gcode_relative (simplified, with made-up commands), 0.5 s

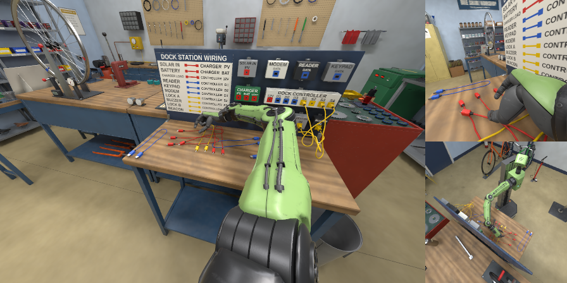R 494 -609 67, 42 57 -70, 90 -38 23, 17, tips 15 25 124, 15 70 126, 6 44 74, -10 40 66. Base. Head -60 36. Camera 94 -76 454, 41 -70 -58, -86 -50 0

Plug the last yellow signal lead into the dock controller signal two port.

G91 G1 X-78.4 Y0.7 Z-14.0 A1.1 B10.9 C15.2 S17.1
